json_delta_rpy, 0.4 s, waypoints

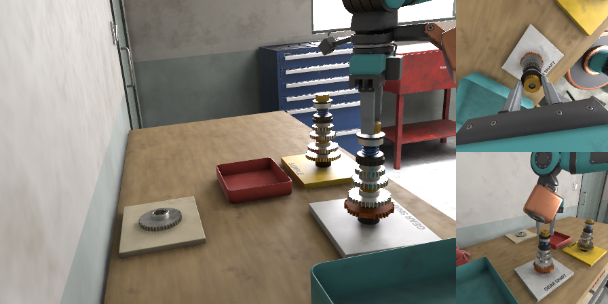R 458 450 203, 0 -1 -100, -35 -94 1, 38. Camera 554 1173 402, 21 -93 -32, -98 -19 -8

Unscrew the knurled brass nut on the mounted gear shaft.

{"arm": {"position": {"x": 0.1, "y": -0.6, "z": 0.0}, "rotation": {"roll": 0.0, "pitch": -0.1, "yaw": -62.0}}}
